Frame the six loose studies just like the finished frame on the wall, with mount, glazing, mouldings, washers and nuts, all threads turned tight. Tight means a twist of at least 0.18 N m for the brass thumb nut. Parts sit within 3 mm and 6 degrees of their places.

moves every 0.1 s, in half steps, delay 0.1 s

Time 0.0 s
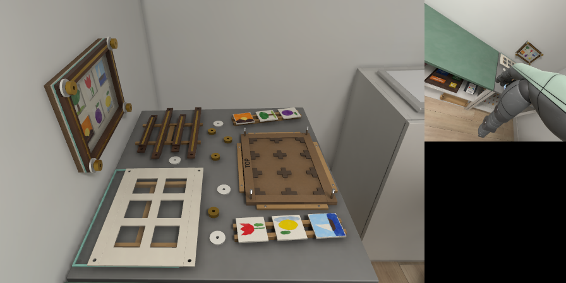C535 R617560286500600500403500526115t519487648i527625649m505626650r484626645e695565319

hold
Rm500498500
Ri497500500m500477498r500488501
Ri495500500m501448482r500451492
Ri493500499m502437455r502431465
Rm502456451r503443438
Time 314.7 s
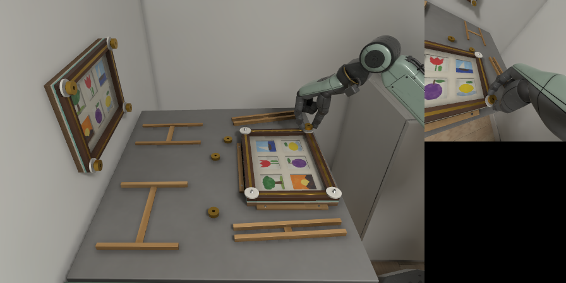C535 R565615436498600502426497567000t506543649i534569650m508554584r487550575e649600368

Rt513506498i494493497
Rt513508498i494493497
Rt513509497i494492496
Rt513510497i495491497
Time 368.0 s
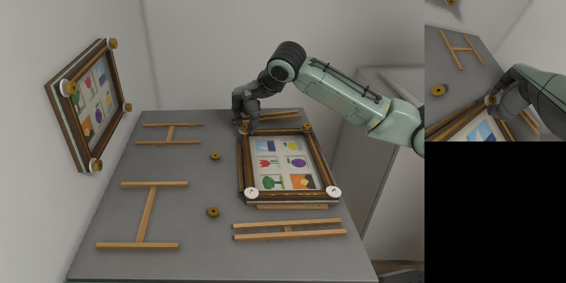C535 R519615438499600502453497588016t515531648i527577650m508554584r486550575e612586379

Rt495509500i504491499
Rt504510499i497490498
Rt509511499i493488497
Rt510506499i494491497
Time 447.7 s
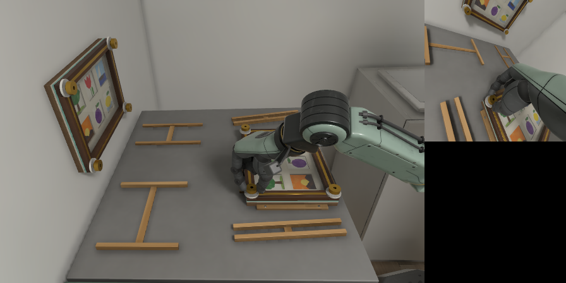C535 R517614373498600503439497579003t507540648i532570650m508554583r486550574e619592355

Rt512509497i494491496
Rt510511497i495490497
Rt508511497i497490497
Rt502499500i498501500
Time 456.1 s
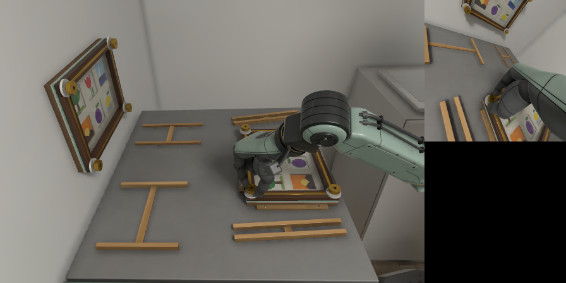C535 R517615374499600503439497579010t519536649i521575650m508554583r486550574e619592355

Rt493499500i507501500
Rt486504500i512496500
Rt485508500i514492500
Rt490509500i509492500
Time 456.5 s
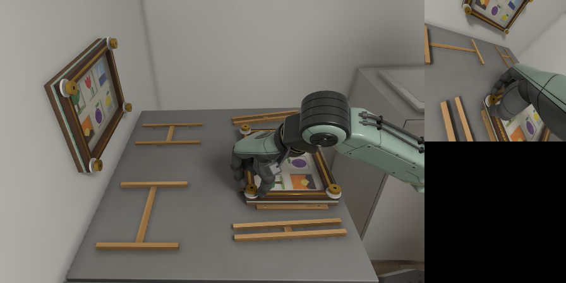C535 R517614373499600503439497579015t514532648i527578650m508554583r486550574e619592355

Rt499509500i502492499
Rt506511499i495490498
Rt509511499i493489497
Rt510506500i495493498
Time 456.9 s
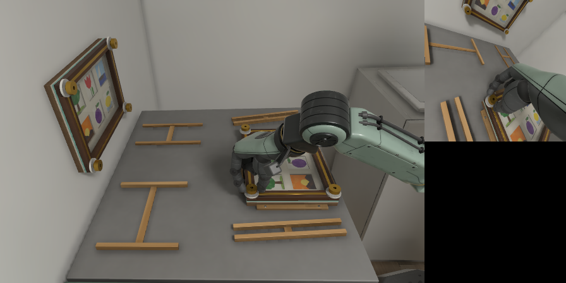C535 R517614373499600503439497579000t504543648i536567649m508554583r486550574e619592355

Rt510505499
Rt511506499i496494497
Rt511506498i495494497
Rt511507497i493494496
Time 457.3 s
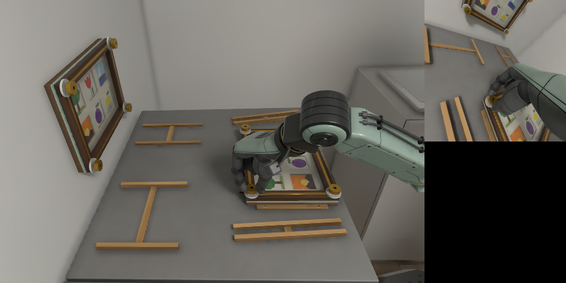C535 R517614374499600503439497579001t507541649i533568650m508554583r486550574e619592355

Rt511508497i493493496
Rt511509497i494492496
Rt511510497i496491497
hold
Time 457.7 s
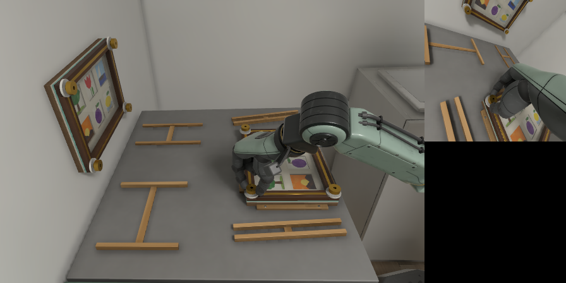C535 R517615374499600503439497579007t514537648i525573650m508554583r486550574e619592355

Rt503499500i498502500
Rt501496500i499505500
Rt501495500i500505500
Rt496497500i505502500
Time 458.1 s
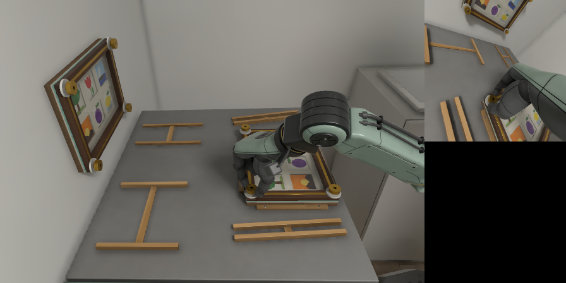C535 R517615373499600503439497579012t518534648i521576650m508554583r486550574e619592355

Rt489502500i510498500
Rt485507500i514494500
Rt487509500i512492500
Rt495509499i505492499
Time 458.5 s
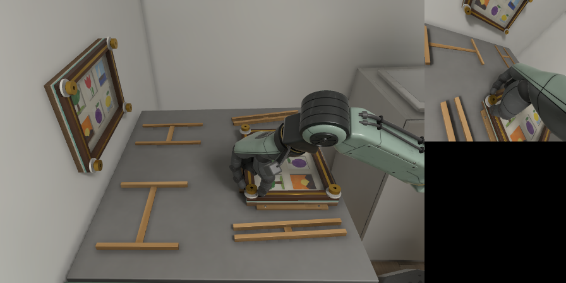C535 R517614373499600503439497579012t508534649i532576650m508554583r486550574e619592355

Rt504510499i498490498
Rt509511499i493489497
Rt510506500
Ri495494498
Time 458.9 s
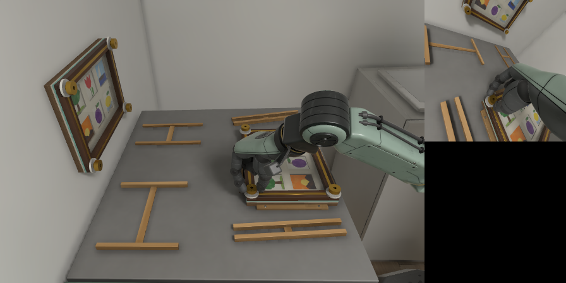C535 R517614373499600503439497579000t504543648i536566649m508554583r486550574e619592355

Rt510505499
Rt511506498i495494497
Rt512506498i494494497
Rt512507498i493494497
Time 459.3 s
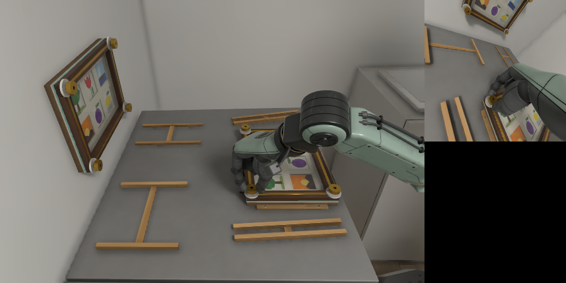C535 R517614373499600503439497579001t507541648i533568650m508554583r486550574e619592355

Rt513508498i494493497
Rt512510497i495491496
Rt511511497i497490497
Rt505500500i497501500
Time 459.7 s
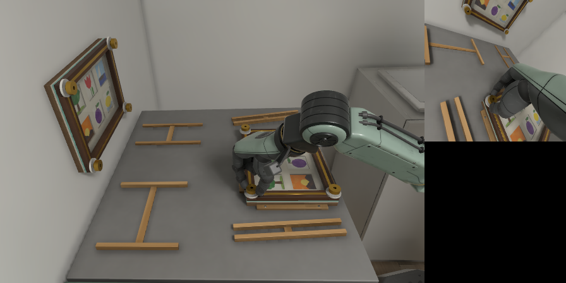C535 R517614373499600503439497579009t515536649i524573650m508554583r486550574e619592355

Rt503498500i499503500
Rt501496499i499504499
Rt498497499i502503499
Rt492500500i508500500
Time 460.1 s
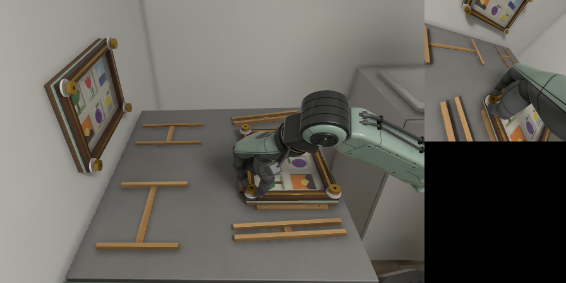C535 R517614373499600503439497579014t519533649i521577650m508554583r486550574e619592355

Rt486505500i513496500
Rt486509500i514492500
Rt492509500i508492500
Rt500509500i500491499
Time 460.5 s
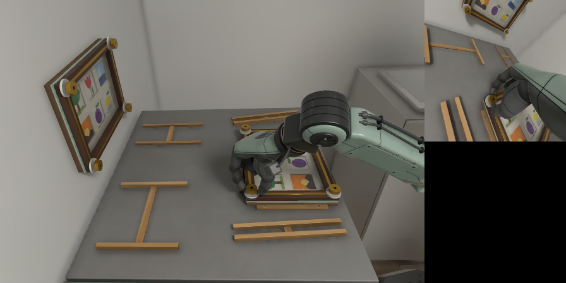C535 R517614373499600503439497579009t505536648i535574650m508554583r486550574e619592355

Rt507510499i494489497
Rt510510499i494489497
Rt510506500i495493498
Rt510506499
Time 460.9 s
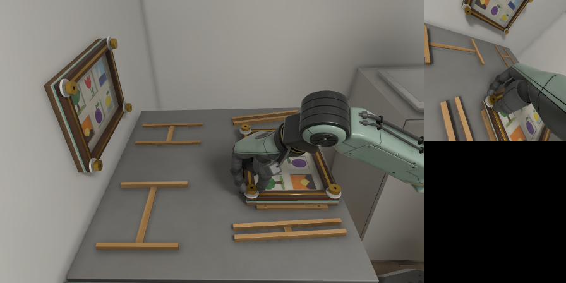C535 R517614373499600503439497579000t504543648i535567649m508554583r486550574e619592355

Rt511506499i495493497
Rt512507498i494493496
Rt512508497i493493496
Rt512508497i493493496
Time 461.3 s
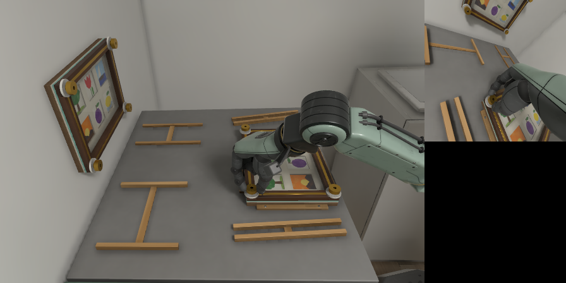C535 R517614374499600503439497579004t508539649i532570650m508554583r486550574e619592355

Rt511509497i494491497
Rt510511497i496490497
Ri498490497
Rt502498500i499502500
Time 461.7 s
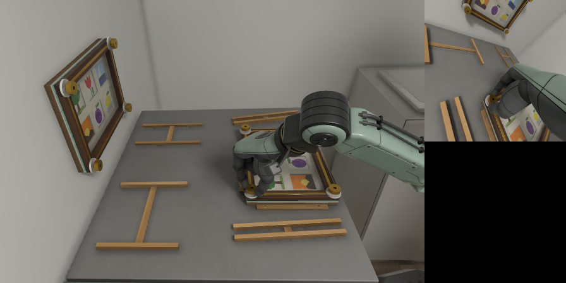C535 R517615374499600503439497579009t517536649i522574650m508554583r486550574e619592355

Rt501495500i500505500
Rt499495500i501505500
R500500500t494498500i506502500
Rt488503500i512497500
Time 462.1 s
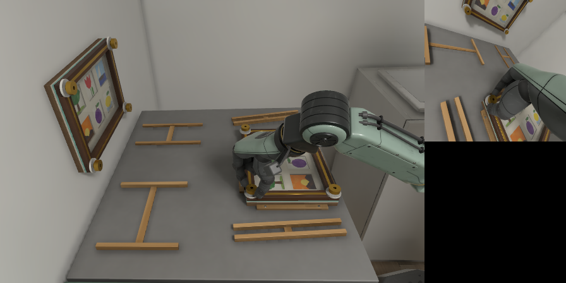C535 R517614373498600503439497579015t519532649i522578650m508554583r486550574e619592355

Rt485508500i514493500
Rt489509499i510492499
Rt497509499i503492499
Rt505510499i497490498
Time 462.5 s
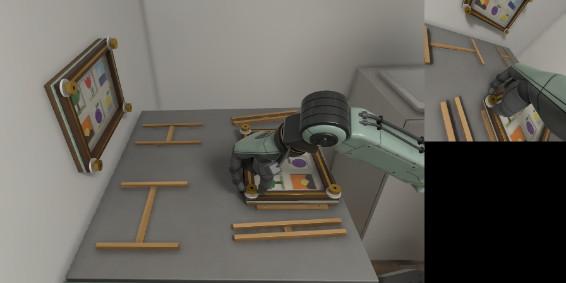C535 R517615373499600503439497579006t503538649i537572650m508554583r486550574e619592355

Rt509511499i494489497
R500500500t510506500i495493498
Ri495494498
Rt510505499
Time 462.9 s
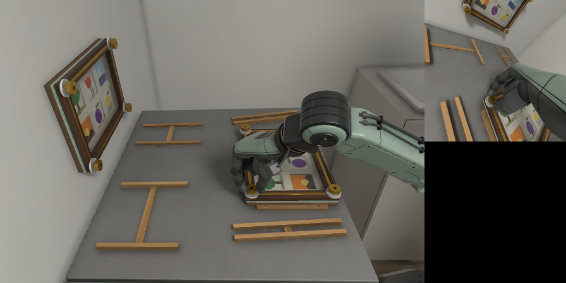C535 R517615373499600503439497579000t505543648i535566649m508554583r486550574e619592355

Rt510506498i494494497
Rt512506498i494494497
Rt512507498i493494497
Rt512508497i494492496
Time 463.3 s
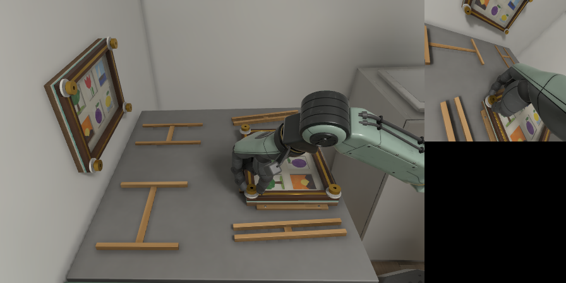C535 R517615373498600503439497579004t509539648i530570650m508554583r486550574e619592355

Rt511510497i495491496
Rt510511497
Rt504499500i498501500
Rt502497500i499504500
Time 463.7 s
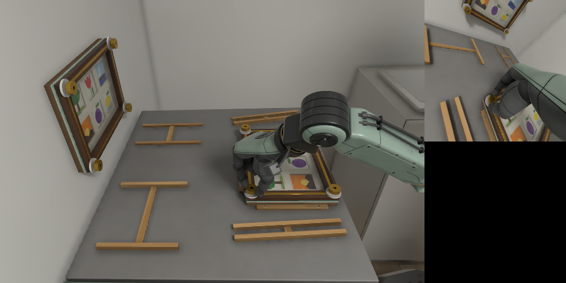C535 R517615374499600503439497579009t517536648i522574650m508554583r486550574e619592355

Rt501496500i499505500
Rt497497500i503503500
Rt490501500i509499500
Rt485506500i514494500
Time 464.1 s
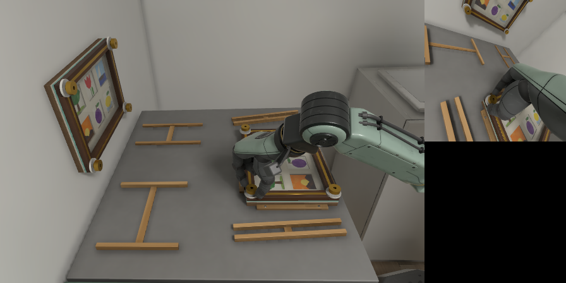C535 R517615373499600503439497579015t518532649i522578650m508554583r486550574e619592355

Rt486509500i513492500
Rt494509499i507492499
Rt503509499i499491498
Rt508510499i494489498
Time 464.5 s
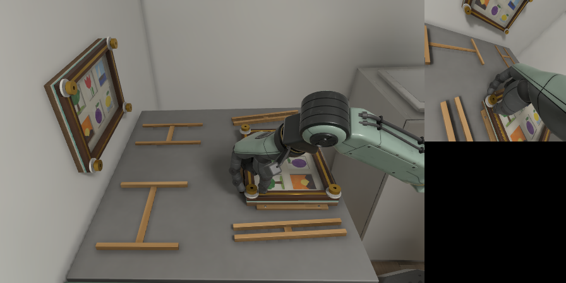C535 R517615373499600503439497579003t502540649i538570650m508554583r486550574e619592355

Rt509510499i494490498
Rt510506500i495493498
Rt510506499i495494497
Rt511506499i495494497
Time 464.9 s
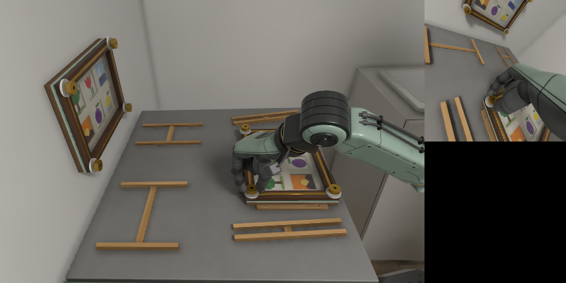C535 R517614373498600503439497579000t505543648i535567650m508554583r486550574e619592355

Rt512506498i494494496
Rt513507497i494493496
Rt513508497i494492496
Rt512509497i494491497
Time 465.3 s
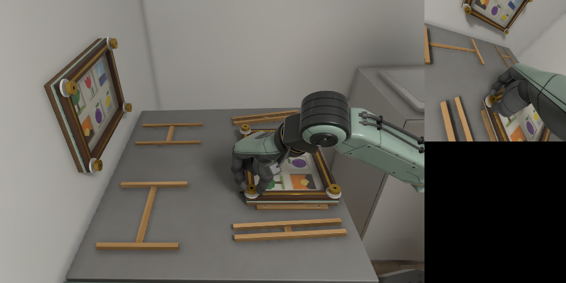C535 R517615373499600503439497579005t509538648i529572650m508554583r486550574e619592355

Rt511511497
Rt509512497
Rt502498500i499502500
Rt500495500i499505500
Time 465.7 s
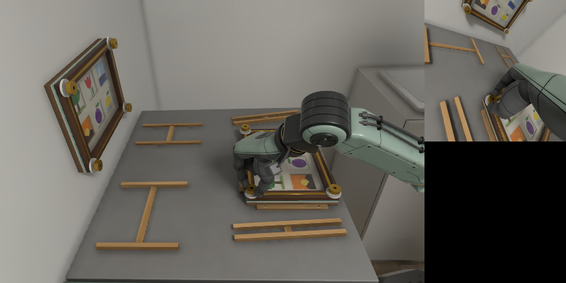C535 R517615374499600503439497579009t519536648i522574650m508554583r486550574e619592355

R498500499t498496500i501504500
Rt493499500i507501500
Rt487504500i513496500
Rt485508500i514493500
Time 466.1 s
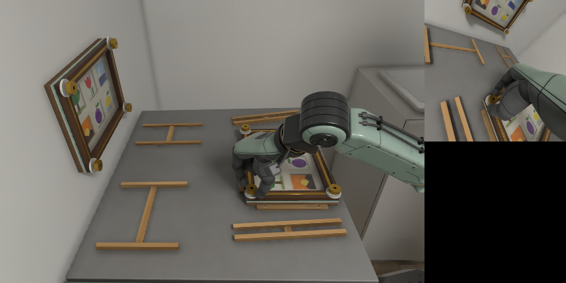C535 R517615373499600503439497579015t516532648i524578650m508554583r486550574e619592355

Rt490509499i509492499
Rt499509499i502492498
Rt506510499i495490498
Rt509511499i493489497
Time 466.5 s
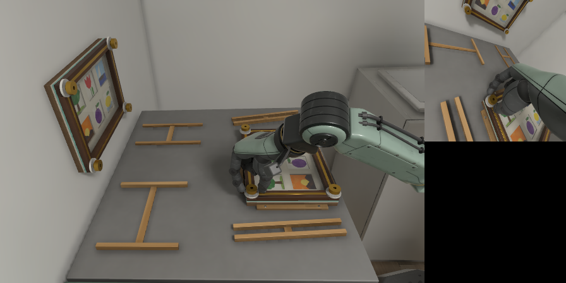C535 R517615373499600503439497579003t502540648i538570650m508554583r486550574e619592355

Rt510506500i495493498
Ri496494498
Rt511506499i496494497
Rt511506498i495494497
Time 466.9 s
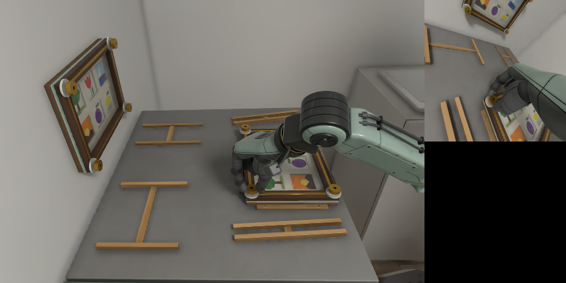C535 R517615373498600503439497579000t506542648i534567650m508554583r486550574e619592355

Rt512507498i494494497
Rt512507498i494493497
Rt512509497i494492496
Rt511510497i495491497
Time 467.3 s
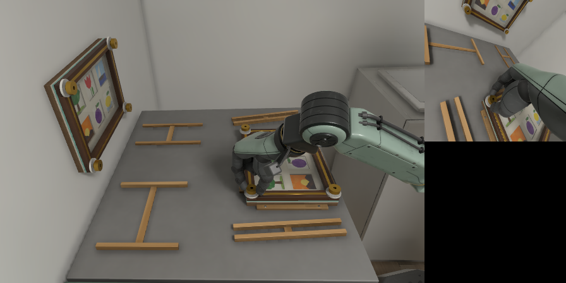C535 R517615374499600503439497579006t512538649i528572650m508554583r486550574e619592355

hold
Rt503499500i498502500
Rt501496500i499505500
Rt501496499
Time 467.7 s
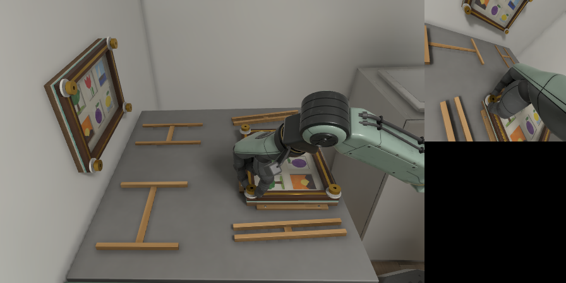C535 R517615374499600503439497579010t518535649i522574650m508554583r486550574e619592355

Rt496498500i505503500
Rt489501500i511498500
Rt485506500i514494500
Rt487508500i512492500
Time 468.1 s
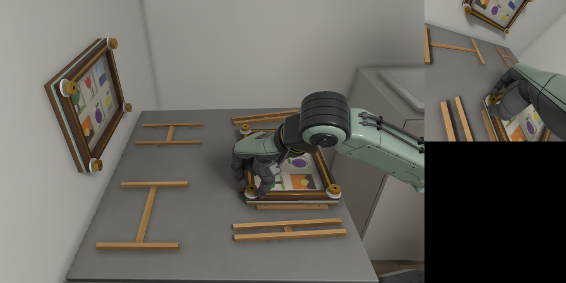C535 R517615373499600503439497579015t514532649i527578650m508554583r486550574e619592355

Rt495509499i505492499
Rt504510499i498490498
Rt509511499i493489497
Rt510507500
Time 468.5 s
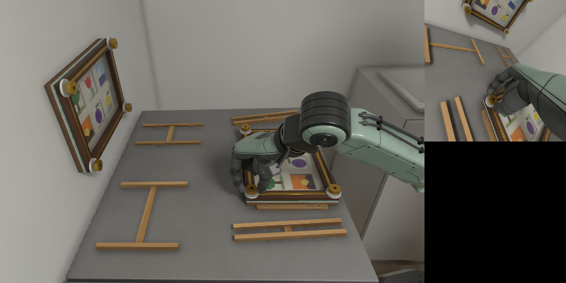C535 R517615373499600503439497579000t503542648i537567649m508554583r486550574e619592355

Ri495494498
Rt510506499
Rt511506499i495494497
Rt512506498i494494497
